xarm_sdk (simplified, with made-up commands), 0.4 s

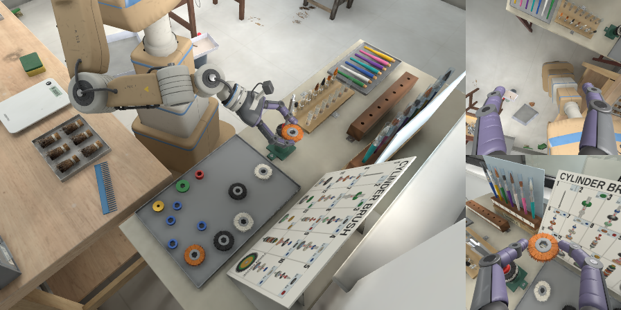R 587 -342 218, 86 13 -50, 15 -99 0, 49, tips 0 -34 146, 0 32 146. L 421 213 479, 0 0 -100, 0 -100 0, 126, tips 0 75 146, 0 -74 147. Base. Camera 622 -822 804, -20 51 -83, 93 37 1
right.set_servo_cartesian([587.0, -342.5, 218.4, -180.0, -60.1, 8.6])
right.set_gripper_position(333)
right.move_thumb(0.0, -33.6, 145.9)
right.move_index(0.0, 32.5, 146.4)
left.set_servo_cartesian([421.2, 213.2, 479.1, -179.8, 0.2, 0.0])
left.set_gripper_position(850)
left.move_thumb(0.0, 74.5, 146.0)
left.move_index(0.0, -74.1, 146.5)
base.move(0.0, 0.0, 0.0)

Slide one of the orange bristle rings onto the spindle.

right.set_servo_cartesian([572.2, -285.9, 269.3, -179.9, -60.2, 7.1])
right.set_gripper_position(235)
right.move_thumb(0.0, -23.3, 144.0)
right.move_index(0.0, 19.4, 144.1)
left.set_servo_cartesian([421.4, 213.3, 479.1, -179.9, 0.1, 0.0])
base.move(0.1, 0.0, 0.0)
